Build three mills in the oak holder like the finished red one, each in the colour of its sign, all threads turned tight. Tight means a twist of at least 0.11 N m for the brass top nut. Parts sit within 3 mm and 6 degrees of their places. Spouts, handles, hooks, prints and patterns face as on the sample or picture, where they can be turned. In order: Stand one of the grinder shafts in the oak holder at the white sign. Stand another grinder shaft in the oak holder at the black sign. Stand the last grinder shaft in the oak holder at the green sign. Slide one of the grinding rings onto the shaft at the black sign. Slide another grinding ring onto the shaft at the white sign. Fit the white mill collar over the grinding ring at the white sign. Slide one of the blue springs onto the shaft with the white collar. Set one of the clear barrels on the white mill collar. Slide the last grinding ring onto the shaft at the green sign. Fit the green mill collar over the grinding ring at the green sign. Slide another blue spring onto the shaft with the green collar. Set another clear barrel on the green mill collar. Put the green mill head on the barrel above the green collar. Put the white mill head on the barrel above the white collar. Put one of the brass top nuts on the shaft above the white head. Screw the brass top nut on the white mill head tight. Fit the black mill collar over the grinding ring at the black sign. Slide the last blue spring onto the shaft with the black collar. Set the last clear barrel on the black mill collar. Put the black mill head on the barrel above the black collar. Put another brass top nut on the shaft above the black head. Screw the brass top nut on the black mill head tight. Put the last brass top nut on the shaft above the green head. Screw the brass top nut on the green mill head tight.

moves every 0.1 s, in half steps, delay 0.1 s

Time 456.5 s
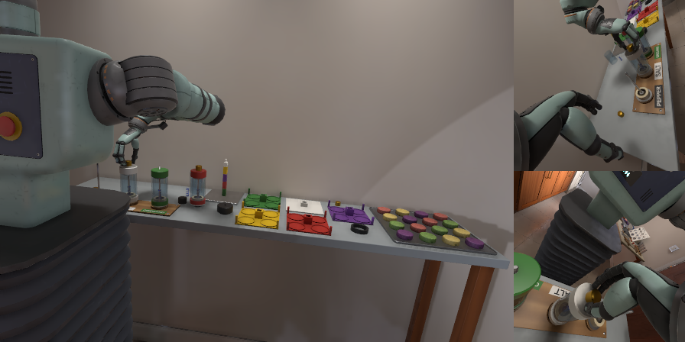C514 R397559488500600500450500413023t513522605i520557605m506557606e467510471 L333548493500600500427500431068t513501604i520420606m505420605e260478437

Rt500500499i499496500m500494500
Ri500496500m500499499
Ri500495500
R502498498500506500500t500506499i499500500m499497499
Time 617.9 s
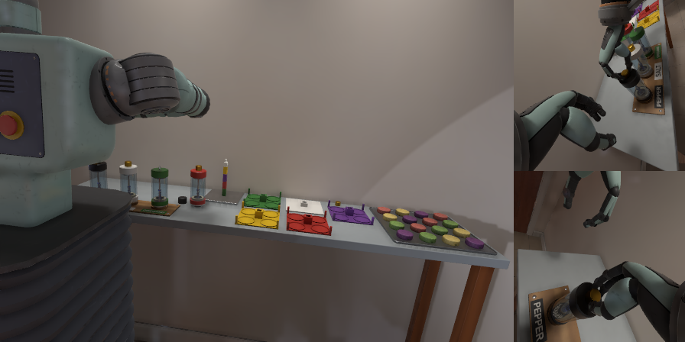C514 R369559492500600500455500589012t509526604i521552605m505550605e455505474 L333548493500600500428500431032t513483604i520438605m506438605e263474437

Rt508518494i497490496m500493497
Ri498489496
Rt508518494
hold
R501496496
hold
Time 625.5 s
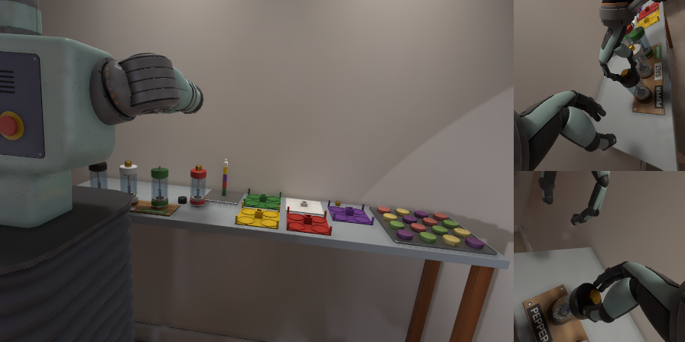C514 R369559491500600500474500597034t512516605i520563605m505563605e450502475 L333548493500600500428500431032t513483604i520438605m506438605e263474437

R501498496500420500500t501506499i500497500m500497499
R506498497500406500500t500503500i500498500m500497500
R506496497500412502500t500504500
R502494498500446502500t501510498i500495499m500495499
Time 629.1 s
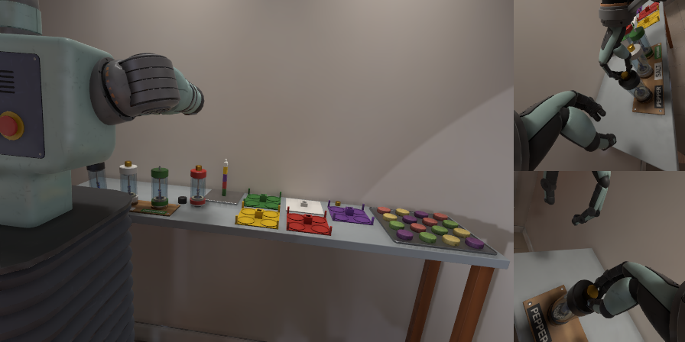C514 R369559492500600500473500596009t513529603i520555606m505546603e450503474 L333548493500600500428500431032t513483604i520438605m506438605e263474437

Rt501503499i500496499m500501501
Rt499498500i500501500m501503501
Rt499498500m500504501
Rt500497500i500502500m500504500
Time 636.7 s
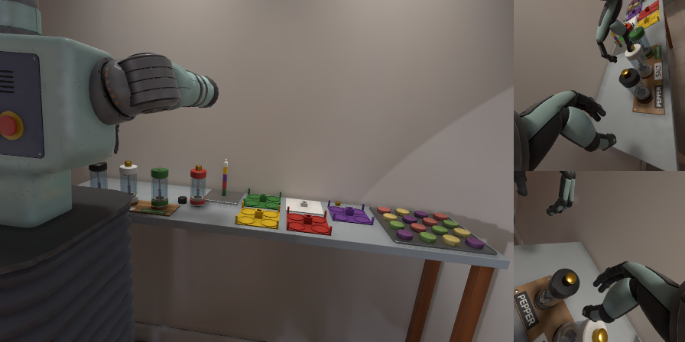C514 R384551491499600500479500598034t512516605i520563605m505562606e464497473 L333548493500600500428500431032t513483604i520438605m506438605e263474437

R609490484500494498500
R609492482500488498500
R609492482500484498500
R608494480500482498500
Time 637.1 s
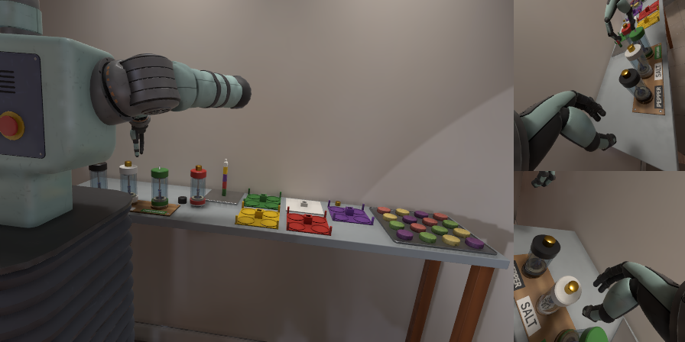C514 R408549488499600500475499597034t512516605i520563605m505562606e489495463 L333548493500600500428500431032t513483604i520438605m506438605e263474437

R610494479500482500500
R608494480498480500500
R608496480498480498500
R607496482500482498500
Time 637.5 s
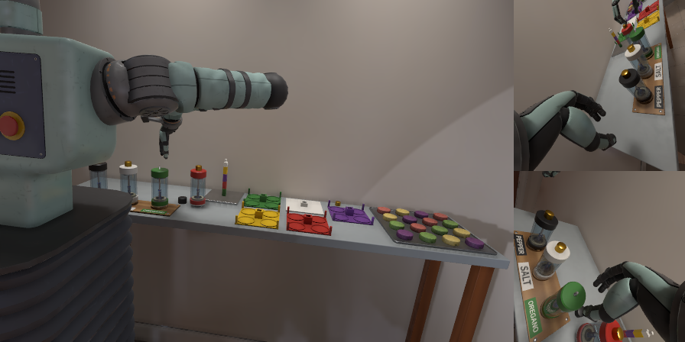C514 R432548484499600500461500592034t512516605i520563605m505562606e512492439 L334548493500600500428500431032t513483604i520438605m506438605e263474437

R602496481500482500500
R596496481500482500500
R575496486500486500500
R549496492500490498500
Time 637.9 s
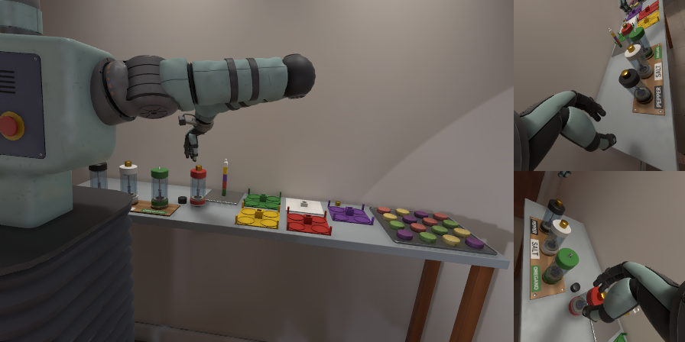C514 R457548480499600500448499585034t512516605i520563605m505562606e521483410 L334548493500600500428500431032t513483604i520438605m506438605e263474437

R526498495
hold
R500498498500500500500
hold
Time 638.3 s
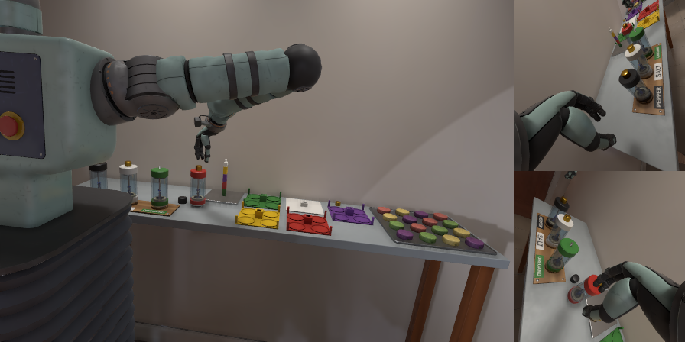C514 R461548479500600500445500584034t512516605i520563605m505562606e521482408 L334548493500600500428500431032t513483604i520438605m506438605e263474437

hold
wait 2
R498498498
hold
hold
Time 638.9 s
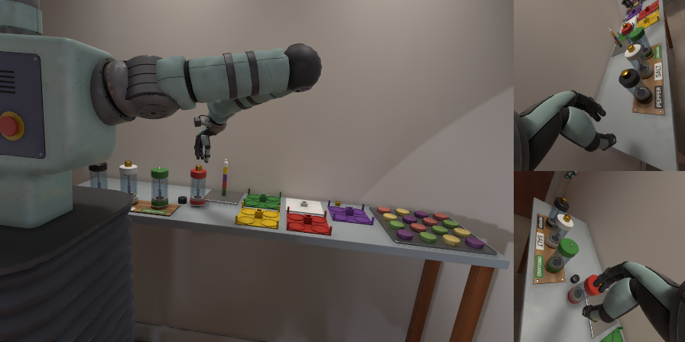C514 R461548479500600500445500584034t512516605i520563605m505562606e521482408 L334548493500600500428500431032t513483604i520438605m506438605e263474437

R500498498
hold
R500498498
B500498500
B500491500
B500482500
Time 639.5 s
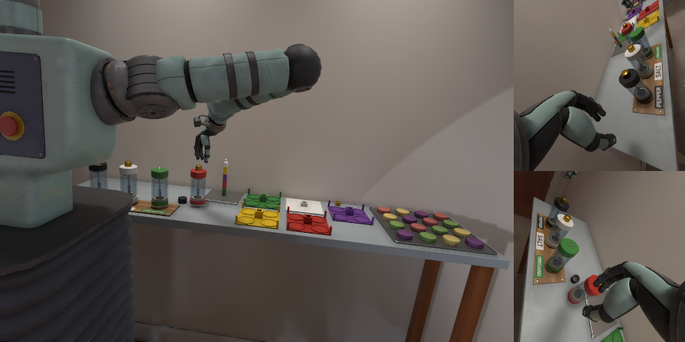C514 R461548479500600500445500584034t512516605i520563605m505562606e523482408 L334549493500600500428500431032t513483604i520438605m506438605e265474437

B500473500
B500464500
B500455500
B500448500
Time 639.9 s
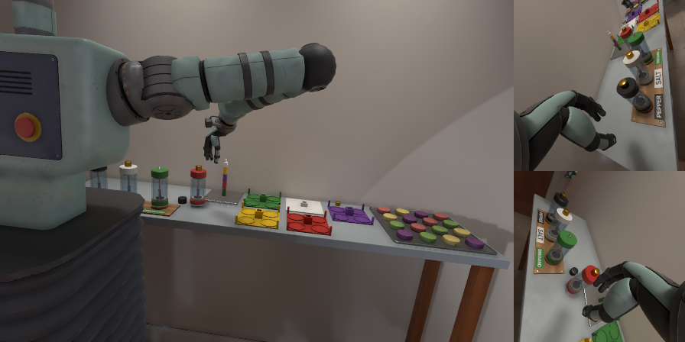C514 R472548478500600500445500584034t512516605i520563605m505562606e533482406 L344549492500600500428500431032t513483604i520438605m506438605e275474436

B501443500
B501439500
B500435500
B500433500
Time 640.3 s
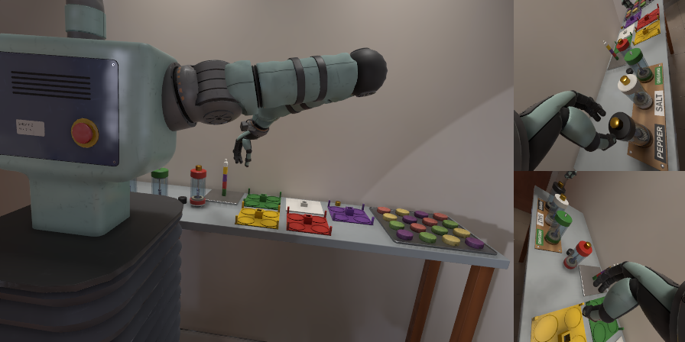C514 R497548475500600500445500584034t512516605i520563605m505562606e557482404 L370548489500600500428500431032t513483604i520438605m506438605e299474434

B500432500
B500433500
B500434501
B501438501
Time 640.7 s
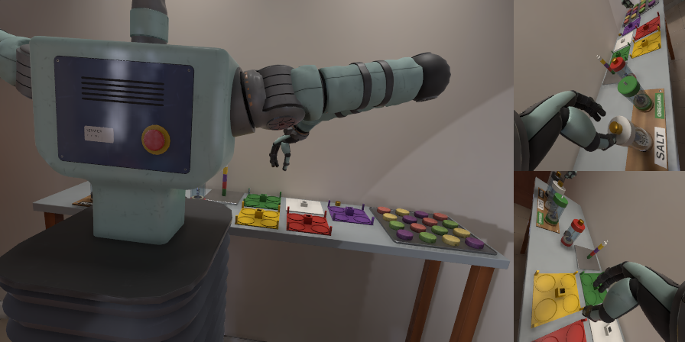C514 R527548472500600500445500584034t512516605i520563605m505562606e587482401 L399548486500600500428500431032t513483604i520438605m506438605e329474430

B501443500
B500449500
B500455500
B500463500
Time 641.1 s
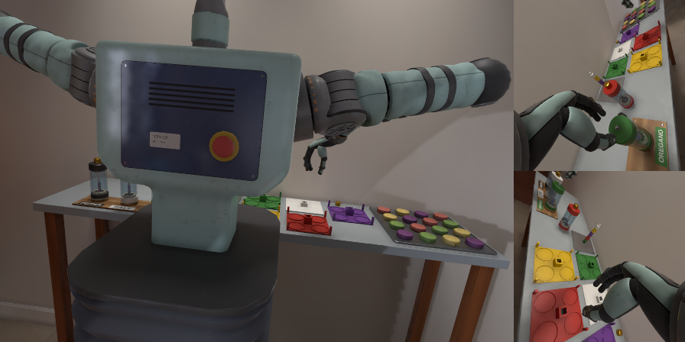C514 R555549469499600500445500583034t512516605i520563605m505562606e617482398 L428548483500600500428499431032t513483604i520438605m506438605e359474427

B500472500
B500481500
B500490500
hold
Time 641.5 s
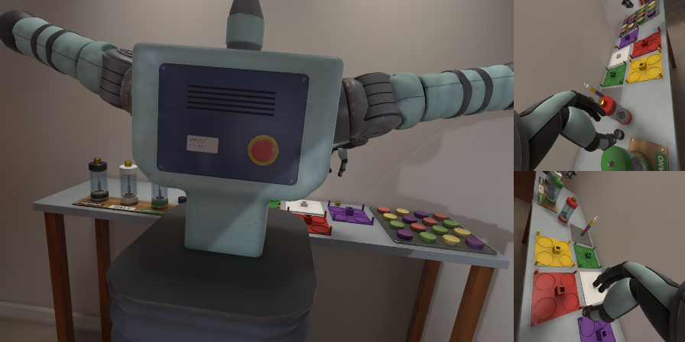C514 R566548468499600500445500583034t512516605i520563605m505562606e625482397 L439548481500600500428500431032t513483604i520438605m506438605e367474426

hold
hold
hold
hold
